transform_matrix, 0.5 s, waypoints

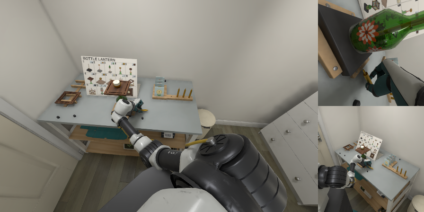R 549 -321 748, -28 -46 -85, 85 -53 0, 2, tips 15 35 124, 16 58 125, 7 44 63, -10 42 56, -22 41 51. Base. Head -41 46. Camera 85 -56 1401, 47 -46 -75, -66 -75 4
matrix: 0.447 0.850 -0.278 0.549 0.718 -0.526 -0.456 -0.321 -0.534 0.004 -0.845 0.748; gripper: 0.002; thumb: 0.015 0.035 0.124; index: 0.016 0.058 0.125; middle: 0.007 0.044 0.063; ring: -0.010 0.042 0.056; little: -0.022 0.041 0.051
base: 0.000 0.000 0.000
head: -0.718 0.802

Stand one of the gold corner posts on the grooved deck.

matrix: 0.446 0.850 -0.279 0.529 0.717 -0.526 -0.457 -0.341 -0.535 0.004 -0.845 0.764; gripper: 0.000; thumb: 0.016 0.045 0.120; index: 0.018 0.048 0.121; middle: 0.006 0.044 0.062; ring: -0.011 0.042 0.056; little: -0.021 0.040 0.052
